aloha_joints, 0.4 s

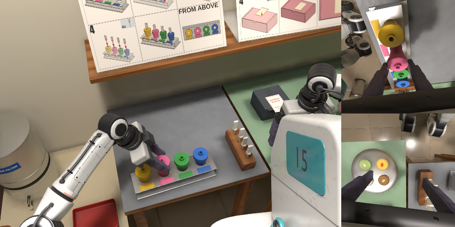R joints 122 40 -96 99 -63 101 -119, 422 -177 170, 0 0 -100, 0 100 0, 128. L joints 108 71 -90 109 119 -83 -39, 421 241 119, 9 -46 -88, 98 18 0, 51. Torso joints 208. Base. Camera -87 225 932, 66 -2 -75, -9 -99 -5
[1.890, 1.243, -1.570, 1.905, 2.080, -1.443, -0.682, 0.40, 2.132, 0.696, -1.671, 1.735, -1.102, 1.756, -2.080, 1.00, 0.208, 0.000, 0.000, 0.000]

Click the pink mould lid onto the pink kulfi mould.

[1.882, 1.246, -1.572, 1.909, 2.076, -1.435, -0.685, 0.32, 2.132, 0.696, -1.671, 1.735, -1.102, 1.756, -2.080, 1.00, 0.208, 0.000, 0.000, 0.000]
